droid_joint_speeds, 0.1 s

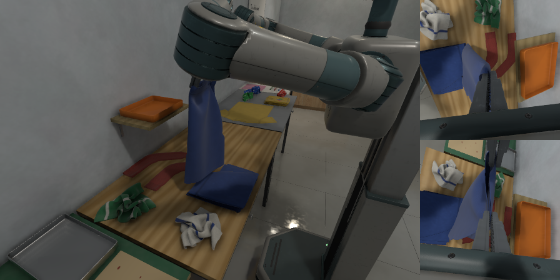R joints 104 22 -82 111 -95 70 0, 585 81 1284, 35 45 -82, 93 -3 37, 4. L joints 110 49 -86 120 91 -88 -18, 585 211 1281, 39 -8 -92, 92 1 39, 4. Torso joints 828. Base. Camera 193 889 1479, 38 -79 -48, -90 -43 -1

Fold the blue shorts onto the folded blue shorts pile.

[0.00, 0.00, 0.00, 0.00, 0.00, 0.00, 0.00, 0.99, 0.00, 0.00, 0.00, 0.00, 0.00, 0.00, 0.00, 1.00, 0.000, 0.000, 0.000, 0.00]
